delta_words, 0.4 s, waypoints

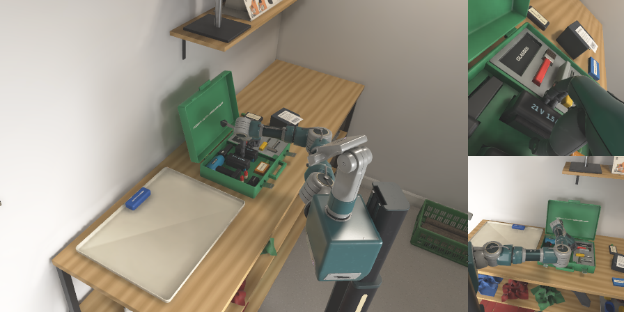R 145 1211 1560, 0 100 -1, 47 1 88, 53, tips 15 11 124, 23 77 125, 6 80 124, -10 40 58, -22 40 52. Base. Camera 1284, 4 62 78, 100 -7 0

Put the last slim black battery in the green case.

R right 1 down 2 away 1 tipaway 0 open 11t500500500i501514500m500509500r500500505l500499506 B500500500
